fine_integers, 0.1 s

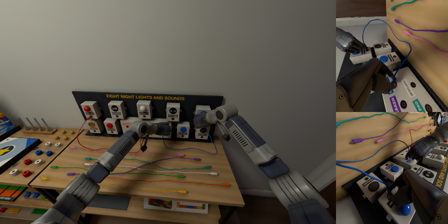R 700 -154 187, 78 -27 -56, 1 91 -42, 1, tips 14 35 124, 17 57 125, 7 45 63, -10 43 56, -22 42 51. L 701 77 113, 80 5 -59, 0 100 9, 1, tips 13 -35 125, 16 -57 126, 7 -45 63, -10 -43 56, -22 -42 51. Base. Camera 120 7 627, 84 7 -54, 8 -100 0
70004,-15377,18668,-2261,22013,-4944,96,1360,3529,12397,1688,5710,12531,669,4540,6275,-992,4271,5615,-2214,4190,5109,70112,7710,11273,475,22085,974,91,1302,-3477,12475,1612,-5658,12604,665,-4479,6266,-1009,-4254,5617,-2197,-4151,5094,0,0,0

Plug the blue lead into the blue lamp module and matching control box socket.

70606,-15395,18492,-2152,21958,-4986,0,1559,5424,11648,1871,3906,11779,667,4490,6321,-1002,4306,5642,-2181,4195,5111,70718,7810,11194,447,22055,1005,0,1603,-5680,11673,1989,-3563,11704,658,-4481,6257,-1028,-4279,5667,-2113,-4156,5150,-3,-1,0
